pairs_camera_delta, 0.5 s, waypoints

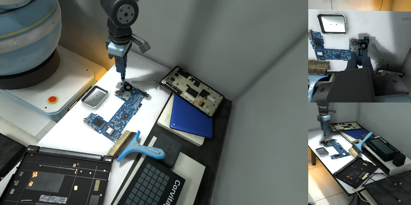R -124 -134 612, -14 55 82, 24 -79 57, 17. Camera 595, 17 -54 -82

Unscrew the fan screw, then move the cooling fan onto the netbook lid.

position x=+6 y=-6 z=+2 rotation rx=-11.1 ry=+34.5 rz=+52.9 grip=-17
